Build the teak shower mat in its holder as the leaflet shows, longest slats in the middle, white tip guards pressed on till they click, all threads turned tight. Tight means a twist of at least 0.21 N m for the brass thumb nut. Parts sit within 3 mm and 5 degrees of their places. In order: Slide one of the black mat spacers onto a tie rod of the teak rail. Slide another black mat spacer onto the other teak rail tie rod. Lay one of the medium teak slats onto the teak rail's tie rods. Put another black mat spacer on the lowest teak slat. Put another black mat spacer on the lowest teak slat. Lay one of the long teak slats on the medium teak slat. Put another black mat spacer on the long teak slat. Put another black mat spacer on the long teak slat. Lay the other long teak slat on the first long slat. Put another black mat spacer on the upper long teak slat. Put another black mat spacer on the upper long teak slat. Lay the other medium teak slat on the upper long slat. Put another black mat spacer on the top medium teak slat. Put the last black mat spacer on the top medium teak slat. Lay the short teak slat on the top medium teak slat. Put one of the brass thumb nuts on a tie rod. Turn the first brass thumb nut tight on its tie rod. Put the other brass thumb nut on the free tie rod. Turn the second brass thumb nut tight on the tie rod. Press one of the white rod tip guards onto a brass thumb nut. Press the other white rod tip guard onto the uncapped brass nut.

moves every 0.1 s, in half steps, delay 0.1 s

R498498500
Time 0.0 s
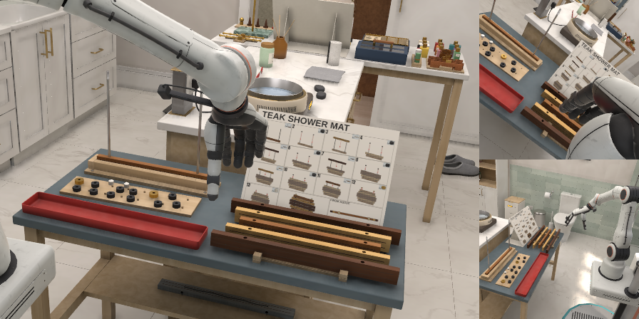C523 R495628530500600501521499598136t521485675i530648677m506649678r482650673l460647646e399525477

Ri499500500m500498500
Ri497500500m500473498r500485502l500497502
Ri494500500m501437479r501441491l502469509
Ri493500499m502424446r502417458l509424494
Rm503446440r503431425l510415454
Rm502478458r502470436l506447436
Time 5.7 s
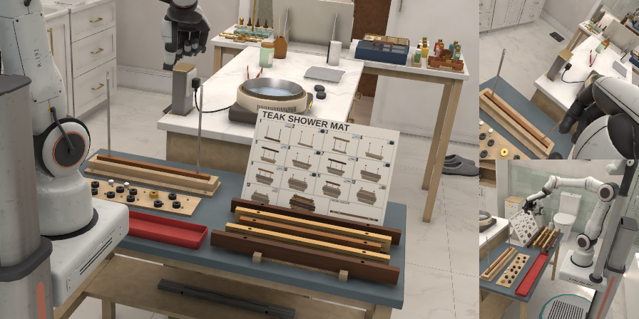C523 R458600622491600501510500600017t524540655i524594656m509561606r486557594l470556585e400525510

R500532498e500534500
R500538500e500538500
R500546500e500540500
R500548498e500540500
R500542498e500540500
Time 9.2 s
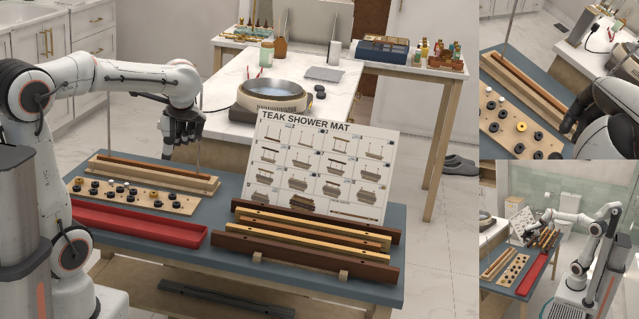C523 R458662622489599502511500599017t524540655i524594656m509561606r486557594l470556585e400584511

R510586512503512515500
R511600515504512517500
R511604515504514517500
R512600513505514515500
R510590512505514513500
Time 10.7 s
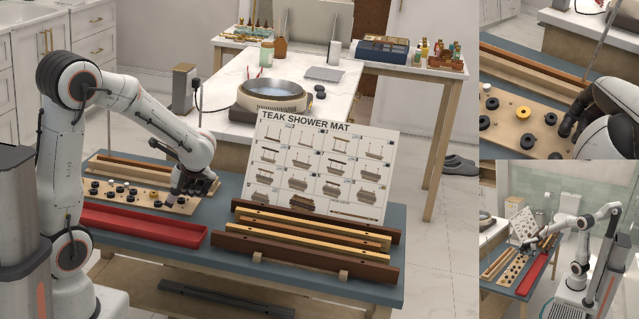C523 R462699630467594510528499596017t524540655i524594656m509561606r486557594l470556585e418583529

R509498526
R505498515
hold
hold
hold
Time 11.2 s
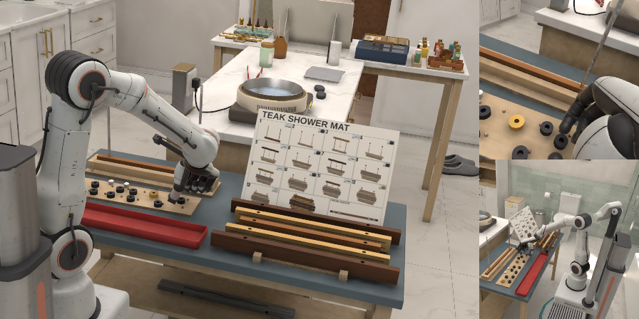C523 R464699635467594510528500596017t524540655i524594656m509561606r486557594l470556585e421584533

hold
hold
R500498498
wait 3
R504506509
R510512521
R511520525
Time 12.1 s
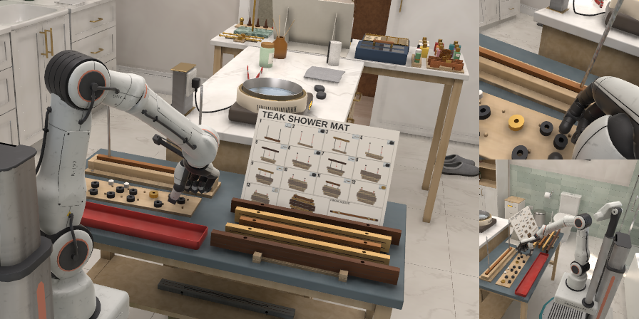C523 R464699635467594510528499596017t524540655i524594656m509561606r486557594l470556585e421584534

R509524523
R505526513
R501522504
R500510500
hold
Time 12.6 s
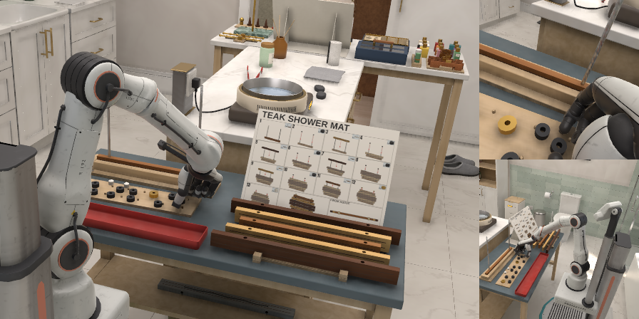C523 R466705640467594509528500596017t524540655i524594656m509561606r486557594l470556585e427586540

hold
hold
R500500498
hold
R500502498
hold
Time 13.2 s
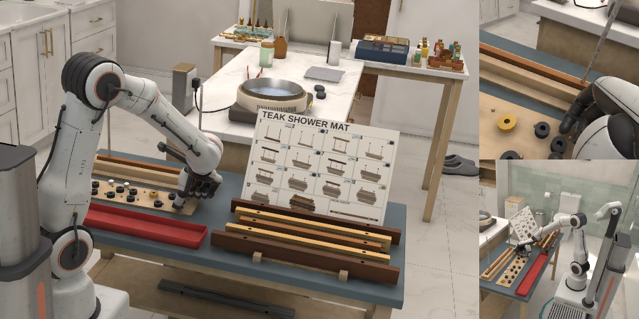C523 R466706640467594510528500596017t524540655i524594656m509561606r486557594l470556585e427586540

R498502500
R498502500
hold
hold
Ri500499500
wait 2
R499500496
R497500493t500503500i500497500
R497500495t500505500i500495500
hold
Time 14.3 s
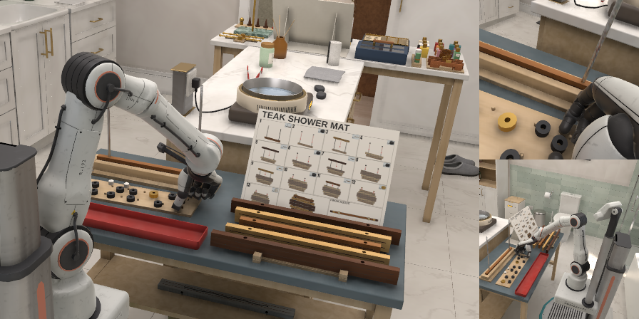C523 R466706640467594510528499596016t524540654i524593656m509561606r486557594l470556585e427586540

Ri500495500
Ri500495500
Rt500502500
Rt500503500i501495500
Rt500500499i500499499m500501499
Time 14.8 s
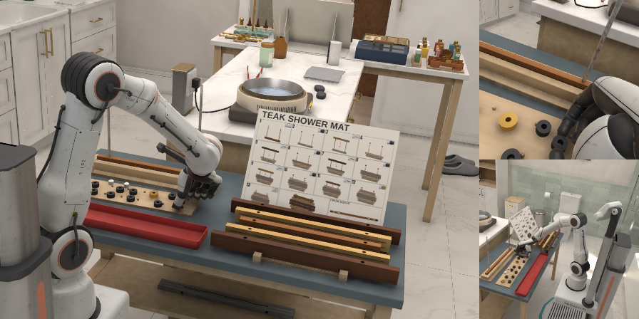C523 R466706640467594510528499596008t524545655i525587657m509561606r486557594l470556585e427586540

Rt501502498i501497498m500501497r500500497l501500498
Rt501504498i501495497m500499495r500500496l501501496
Rt501503499i501496498m500500495r500500496
Rt500502500i500497500m500500495r500500496l501501496
Ri500498500m500500495r500500496l500501497
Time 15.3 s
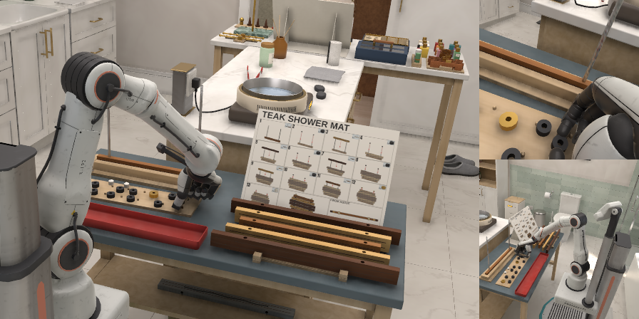C523 R466707640467594510528500596007t525545654i526585656m509561601r486557590l470556581e427586540

Rm500500496r500501496l500500497
Rm500501497l500501497
R500496498r499502498
R500484498
R498470500
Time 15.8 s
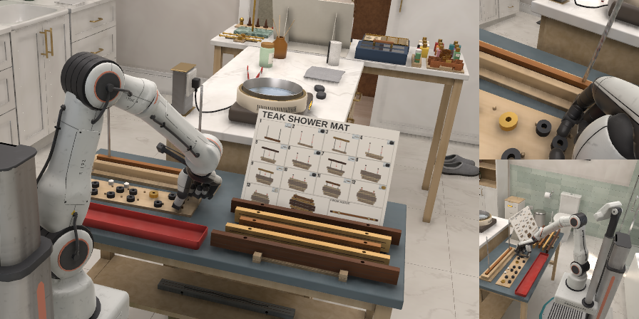C523 R466706640467594510528500596008t524545654i525585657m509563595r486558585l470558576e427586540

R495456503
R488448508
R471440518500498500500
R455434527t501503499i501497498m500500499r500501498
R446428533498496500500t501504499i501496498m500500497r500501497l500500498
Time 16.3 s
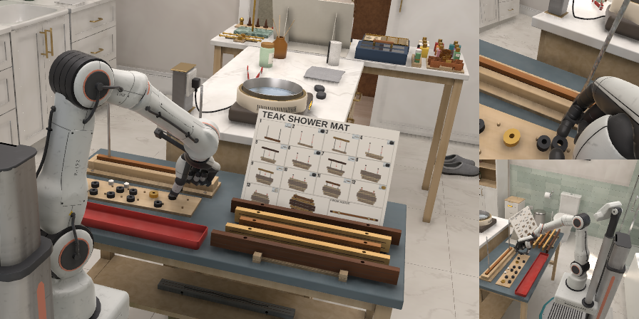C523 R463695642467594510528499596008t524545654i525585657m509563595r486559584l469558576e421584535

R443424537m500501496r500501497l500501497
R442422539500496500500t500505498i500495498r500501497
R441424536m500501498r500502498
R441424534502496500500t501506498i501494498m500500498l500500499
R441422536
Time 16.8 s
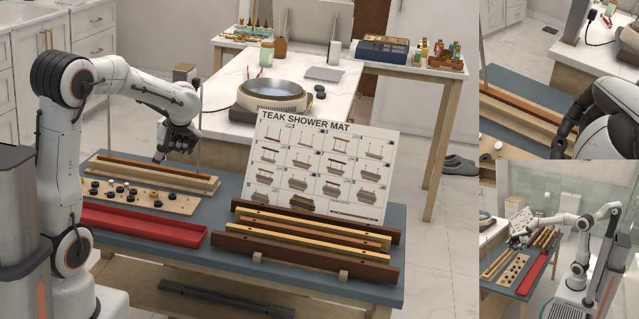C523 R447675652468594508525500597008t524546654i525585656m509564590r486560580l469559573e415583529

R443422537500496502500
R443424537
R441424538
R441424538502496500500
R443422537
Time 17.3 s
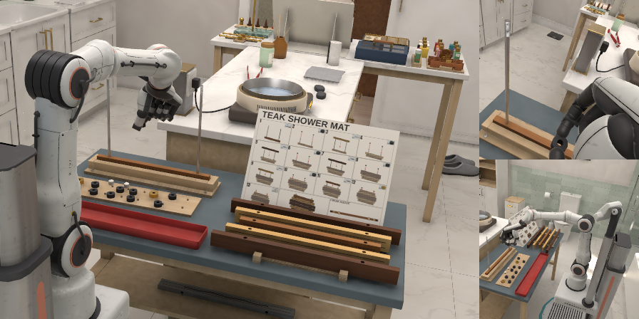C523 R431654662467594507523500597007t524546654i526585656m509564589r486561580l468559573e413583529

R443424535502496502500
R441424536
R443424537
R446428540500496500500
R452434543
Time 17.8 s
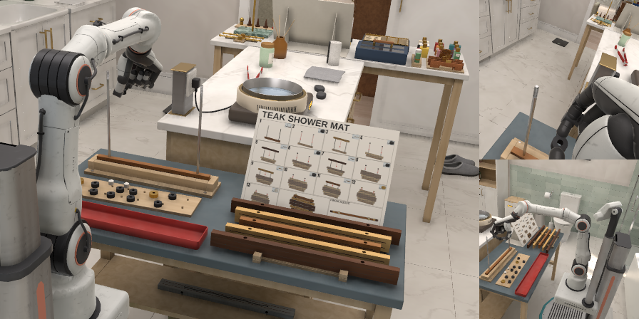C523 R416634673467594507520500598007t524546654i526585656m509564589r486561580l468559573e413584534

R465454548
R483472550502498502500
R496488546
R502498537
R504500519
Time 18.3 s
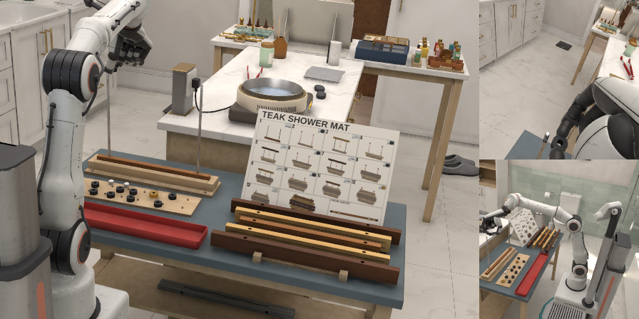C523 R408623685467594505518501598007t524546654i526585656m509564589r486561580l468559573e414587549

R503498505
Rt501505499i500495498r499500499
Rt501503500i500497499m500500501l501500500
Rt501502500i500498499m500500503r500499502l501500502
Rm500499504r500499503l501499503
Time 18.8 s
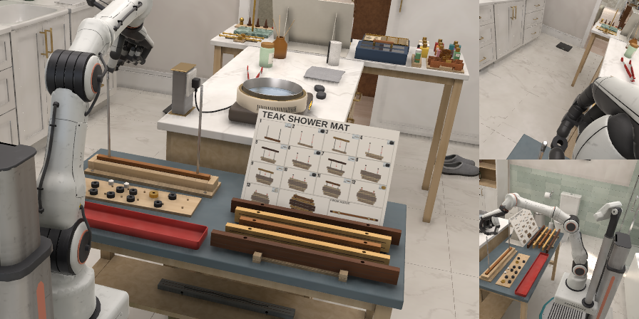C523 R408623688466594506518500598008t525546654i525585657m509564589r485561579l468559572e414588552

Rm500499504r500499503
Rr500499502l501499502
R501496496
hold
R503498497
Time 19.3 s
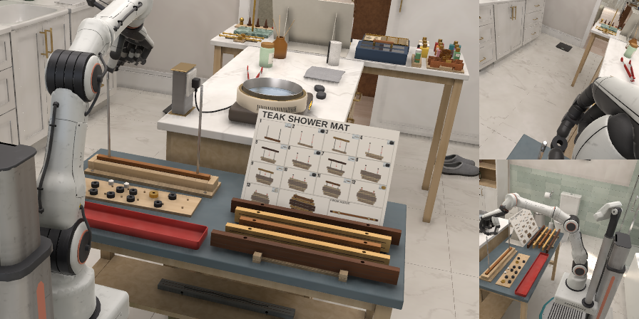C523 R408623688466594506518500598008t525545655i525585657m509563594r486559584l469557576e414588551

hold
R498498498
R492498498
R490498500
R490498500
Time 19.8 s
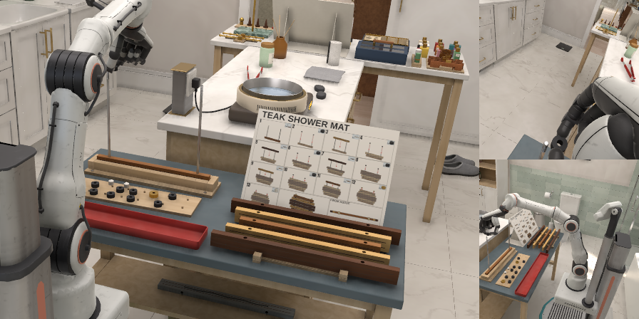C523 R407623688466594506518500598008t525545655i525585657m509563594r486559584l469557576e414588551

R490496498
R490496498
R490498500
R490498500
R492500498
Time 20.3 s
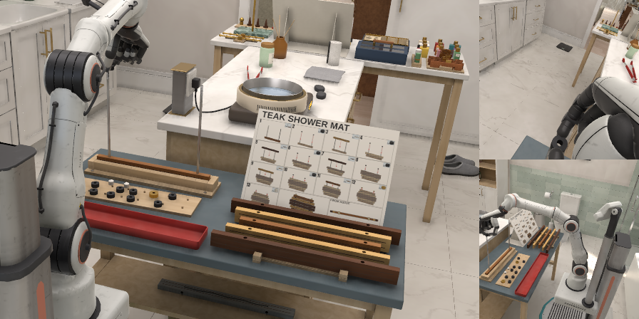C523 R405623689467594506518500598008t525545655i525585657m509563594r486559584l469557576e414588552

R495502497
R497506497
R498506498
R500506498
R500508498
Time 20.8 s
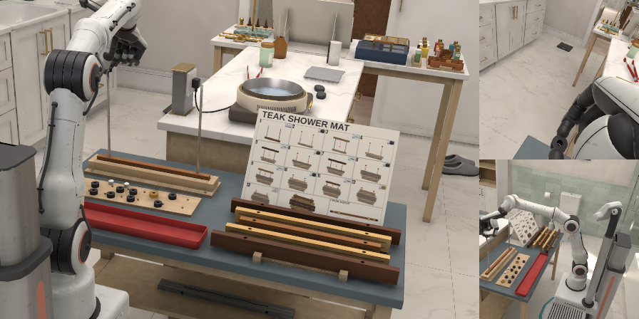C523 R403625689466594506518500598008t525545655i525585657m509563594r486559584l469557576e413588551

R500510498
R500510498
R501508496
R501506496
R501508496
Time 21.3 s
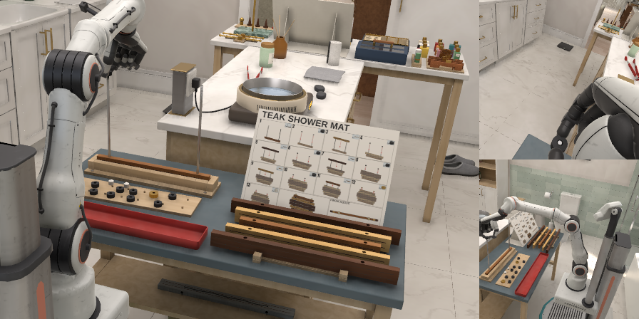C523 R403628689466594506518500598008t525545655i525585657m509563594r486559584l469557576e413588551

R500508498
R500508498
R500508498
R500508498
R501508496
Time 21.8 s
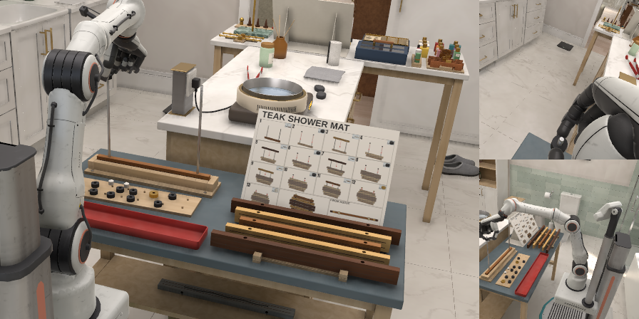C523 R403631689466594506518500598008t525545655i525585657m509563594r486559584l469557576e413587550

R503506497
hold
hold
hold
R500512498
R500530498
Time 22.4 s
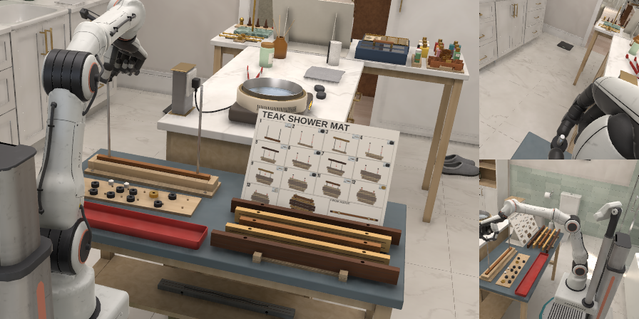C523 R403632689466594506518500598008t525545655i525585657m509563594r486559584l469557576e413587550

R500552498
R500568498t500504499m500500501
R500584498
R501592496t500504498i501496498m500500499
R501596496t500504498m500501498r500501498l501501499
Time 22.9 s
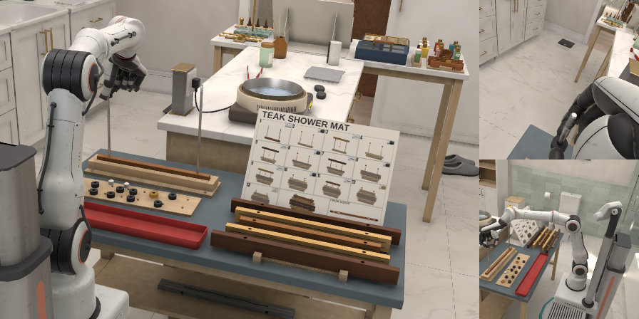C523 R403647689466594506518500598007t525546655i525586657m509562595r486559584l469557576e413587550

R500596498t500505498i501495498m500501497r500501497l501501498
R500596498i501494498m500501497r500501497l500501497
R500598498t501506498m500500497l500501498
R500594498m500500498r500501498
R500590498
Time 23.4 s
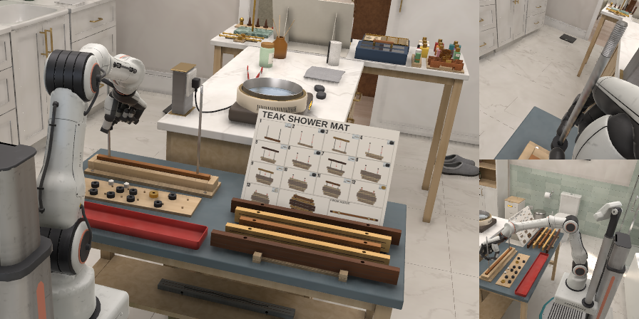C523 R403674690466594506518500598007t524546654i525585657m509564591r486561581l469559573e413589554

R501578496l500500499
R500560498
R500540498
R500526498
R500512498t501504499i501495498
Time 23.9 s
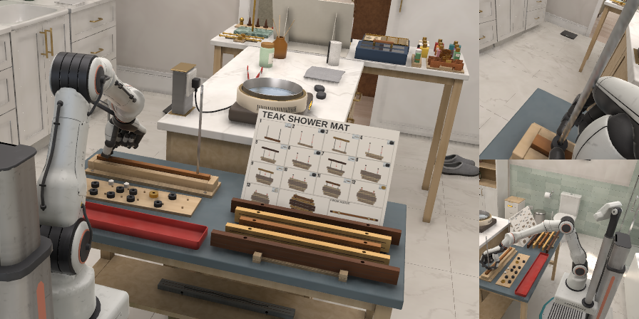C523 R403694690466594506518500598007t524546654i525585657m509564590r486561579l468559572e414591560

Rt501503499i500497498
Rt501502500i500498499m500500502r500499502l501500502
Rt501502499m500499503r500499503l502499503
Rm500499504r500499503
Rr500499502l501499502
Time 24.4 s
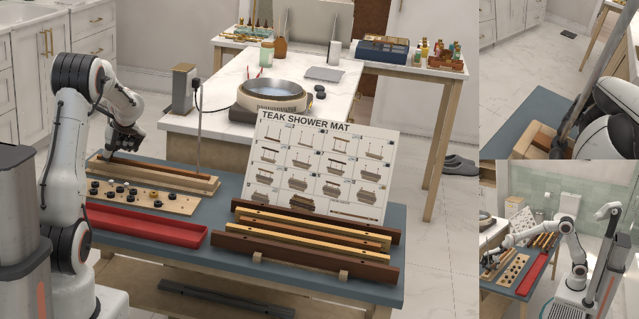C523 R403696690467594506518500598008t525545655i525585657m509563591r486560581l469559574e414592560

hold
hold
hold
Rt500501500i500498500
R500496498t500500501i500499500
Rt500499500i500501500
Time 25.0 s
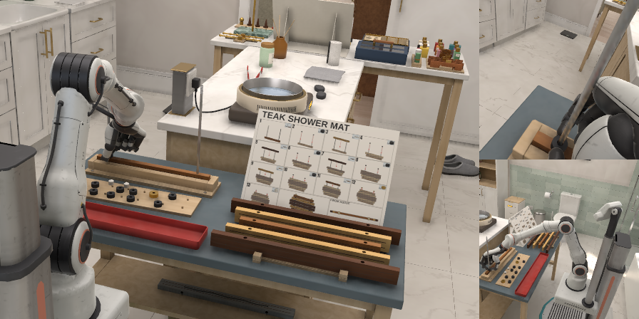C523 R403696690467594506518500598008t525545654i525586657m509562594r486559583l469558576e414592560

Rt500498499i500502499
Rt500498499i500503499
Rt500497500i499503500
Rt500496500i499506500m500499504r500499503l500499502
Rt500497500m500499508r500498507l501497504
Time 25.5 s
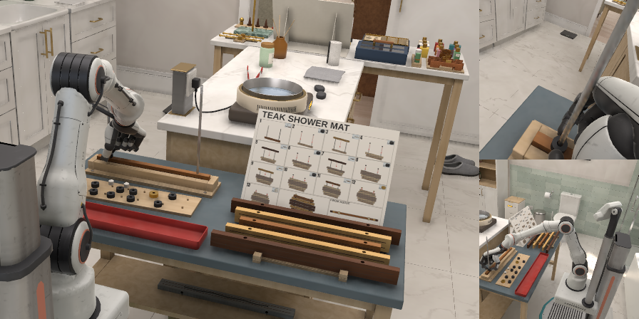C523 R403695690467594506518500598012t524542654i525589657m509563594r486559583l469558576e414591560

Rm500500508l501497504
Rm500500506r500499506l501498504
R507492497m500500504
R517484496r500500503l500500502
R527476488l500501502
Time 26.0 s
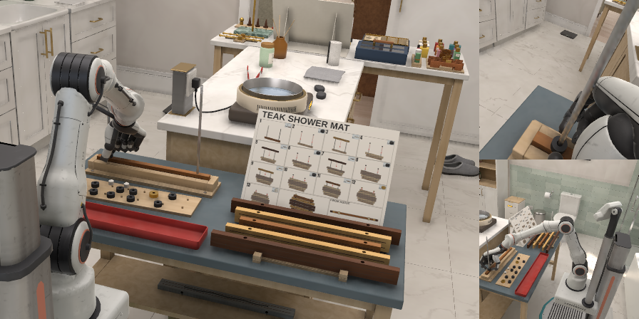C523 R404695690467594506518500598017t524539654i524594657m509561604r486557592l470554582e414591560

R530474476
R520476457l500501502
R504482435
R497488420
R499492412
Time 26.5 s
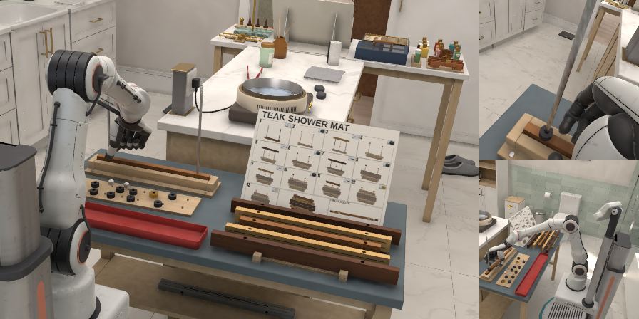C523 R409689681466594507518499598017t524539654i524594657m509561605r486557594l469555584e415588551

R517496420
R545504432498502500500
R570512443498504500500
R584516451498504502500
R590516454498504502500
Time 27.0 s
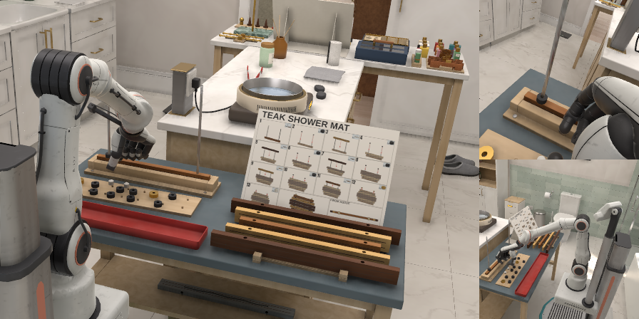C523 R417690661467594508521498598017t524539654i524594657m509561605r486557594l469555585e413584534

R592516454498504500500
R592518452
R592518452498504500500
R587518456498506500500
R581516458
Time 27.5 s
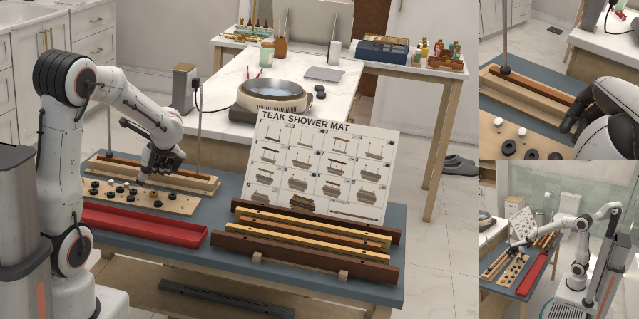C523 R441694649467594510524499597017t524539654i524594657m509561605r486557594l469555585e416583532

R566512467498502500500
R550508476498502498500
R530506486498502498500
R512502492
hold
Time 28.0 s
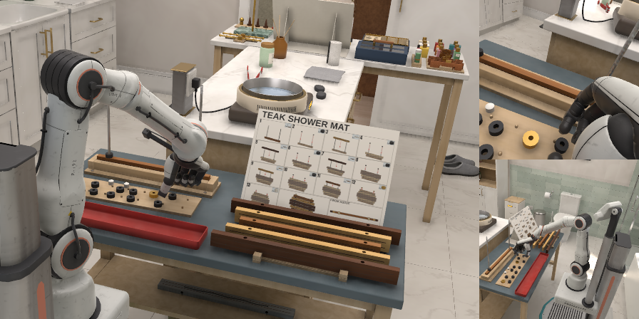C523 R456697641467594510527499596017t524539654i524594657m509561605r486557594l469555585e419584533

hold
hold
hold
hold
R498500500
hold
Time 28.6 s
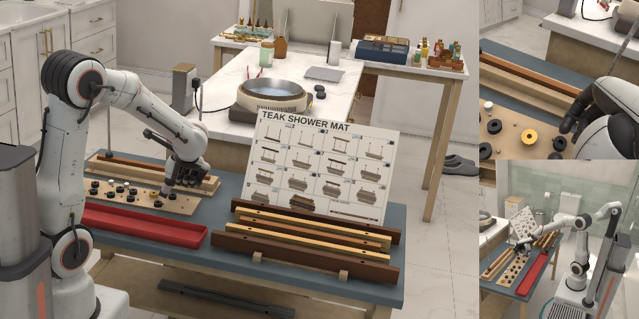C523 R457697641468594510527499596017t524539654i524594657m509561605r486557594l469555585e419584533

hold
hold
R506508510
R510518519
R512528521
R509528516
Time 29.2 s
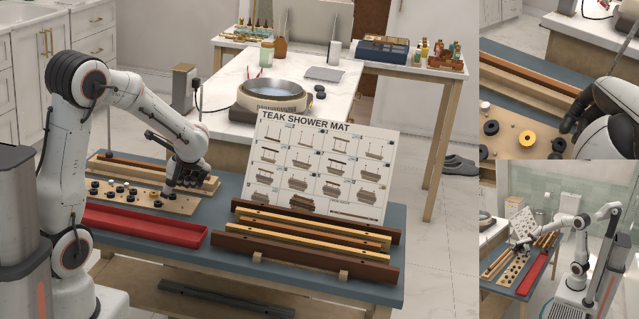C523 R458699643467594510527500596017t524539654i524594657m509561605r486557594l469555585e421584536

R504528509
R502524502
R500514498
R500504498500502500500
hold
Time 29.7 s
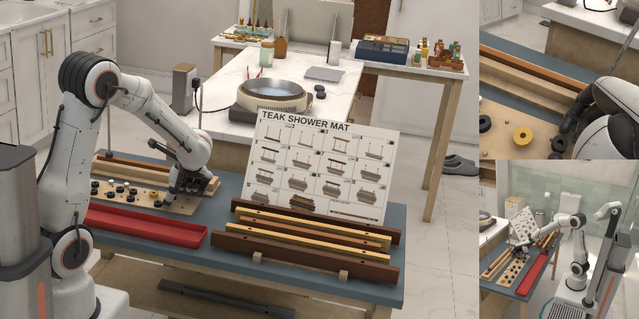C523 R459706645467594509527500596017t524539654i524594657m509561605r486557594l469555585e425586541

Rt500503500i500497500
Rt500505500i501495500
hold
Ri501495500
Rt500502500i500495500
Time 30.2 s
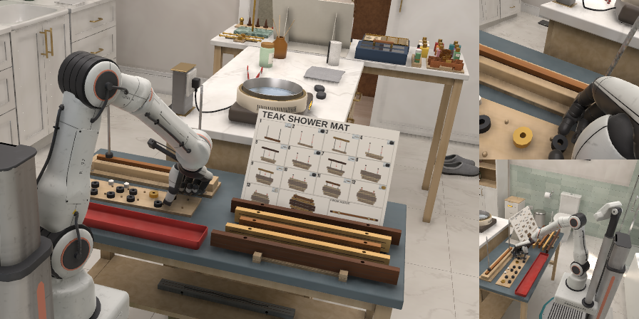C523 R459706645467594510528500596011t524543654i525590657m509561605r486557594l469555585e425586541

Ri500495500
Rt500499500i500499500
R500498498t500500499i500498499l501500499
Rt501503499i501496498m500500496r499500496l501501497
Rt501505498i501495497l501501496
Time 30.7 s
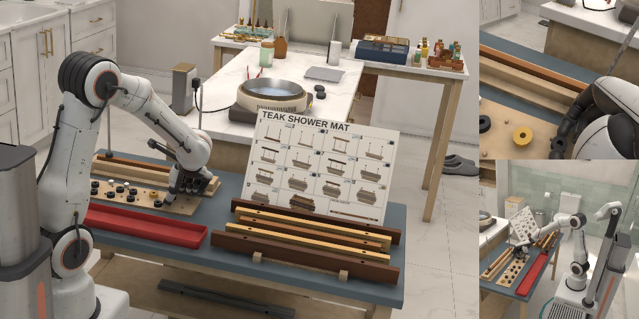C523 R459706645467594510528500596009t524544654i525586657m509561605r486557594l470555584e425586541

Rm500500495r500500496l501501496
Rt500506498i501494498m500500495r500500496l501501496
Rr500501496
Rm500500496r500501496l500501497
Rm500500496r500501496l500501497
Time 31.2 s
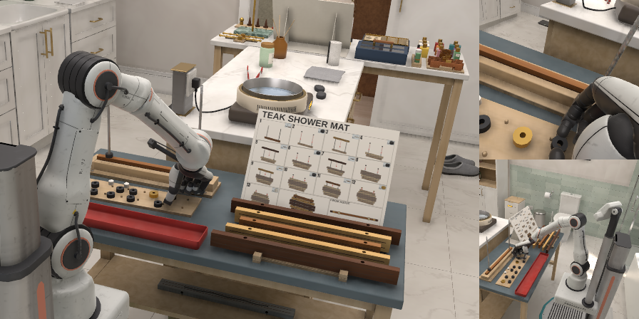C523 R459706645467594510528500596006t524545654i526584656m509562597r486557587l470557578e425586541

R500496500
R500482500m500500496r500501496l500501497
R500466500
R502452498m500501497r499501497l500501498
R504440501
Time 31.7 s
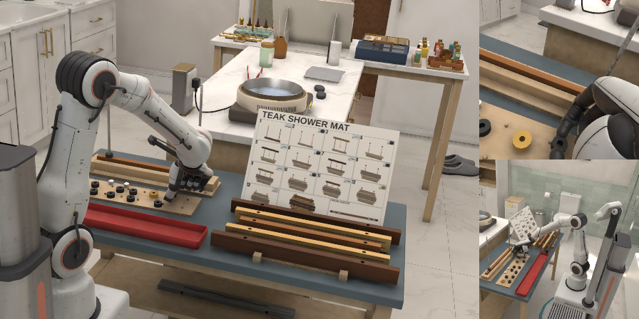C523 R459703645467594510528500596006t524545654i526584656m509562591r486559581l469559574e424585539

R509422504500502500500m500502498r499502499
R515410505
R521398507500502500500
R521394507500504500500
R521390507500504500500
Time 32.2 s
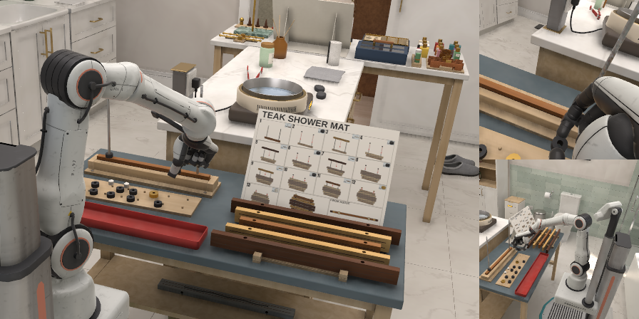C523 R462682646468594511529499596008t524545654i526584656m509564589r485560580l469559573e419584532

R521392507500504502500
R523392507498504502500
R523392507
R521392507500502500500
R521394509500504500500
